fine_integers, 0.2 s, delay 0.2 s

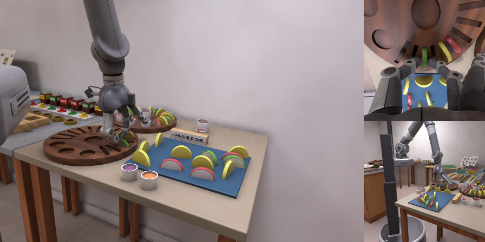R 385 -291 53, 10 -9 -99, 74 -66 13, 17, tips 0 -21 176, 30 121 160, 0 19 179, -30 121 160. Base. Camera -326 -196 333, 88 -38 -29, -38 -92 7
38542,-29055,5335,27506,12407,807,1679,0,-2097,17588,3035,12116,16024,0,1912,17860,-3034,12115,16024,0,0,0

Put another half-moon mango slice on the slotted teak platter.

38240,-29745,8226,27506,12407,808,1698,0,-2116,17547,3034,12447,15769,0,1892,17854,-3034,12447,15769,0,0,1
